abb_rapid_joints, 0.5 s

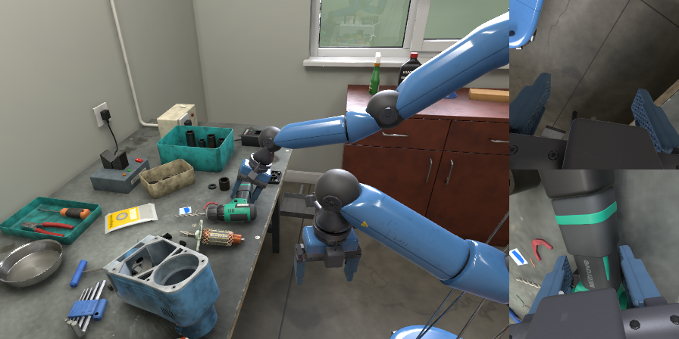R joints 1 42 35 9 -52 75, 747 -197 832, 42 11 -90, -89 -16 -43, 56. L joints -9 7 109 4 -112 119, 468 138 908, 5 -7 -100, 95 32 2, 94. Torso joints 720. Camera 462 637 1456, 24 -83 -51, -97 -25 -5
T_ROB_R: MoveAbsJ [0.7,42.4,34.6,8.6,-52.3,75.1], vmax, fine, tool0;
T_ROB_R: g_MoveTo 56.0;
T_ROB_L: MoveAbsJ [-9.2,6.6,108.6,3.9,-111.8,119.5], vmax, fine, tool0;
T_ROB_L: g_MoveTo 94.0;
Set_torso [720.2];

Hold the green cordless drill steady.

T_ROB_R: MoveAbsJ [0.7,43.1,32.4,8.8,-50.8,74.7], vmax, fine, tool0;
T_ROB_R: g_MoveTo 16.0;
T_ROB_L: MoveAbsJ [-9.2,6.7,108.5,3.9,-111.7,119.4], vmax, fine, tool0;
